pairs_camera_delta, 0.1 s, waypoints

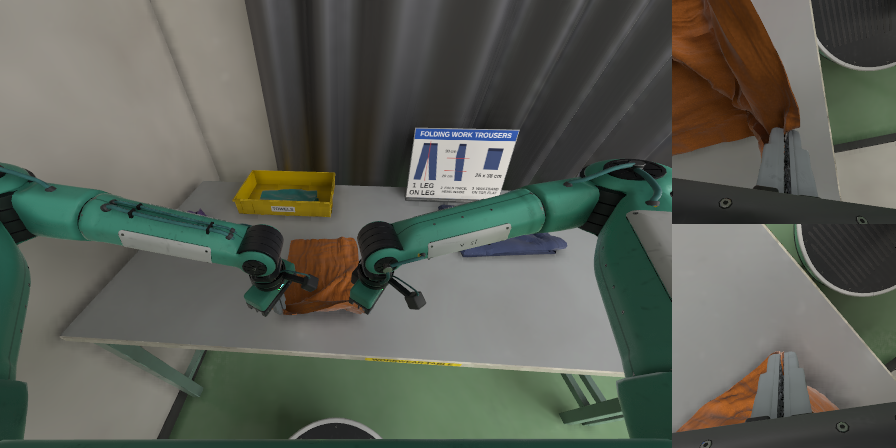R 77 195 539, 0 74 67, -59 54 -60, 2. L -136 201 546, -1 74 67, -45 60 -67, 2. Base. Head 0 42. Camera 630, 0 -74 -67

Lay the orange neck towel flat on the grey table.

R: position x=+0 y=-6 z=+6 grip=+2 | L: position x=-1 y=-6 z=+5 rotation rx=+0.1 ry=+1.1 rz=+0.4 grip=-2 | base forward=+0 left=+0 turn_left=+0.0 | head pan=-0.3 tilt=+0.0
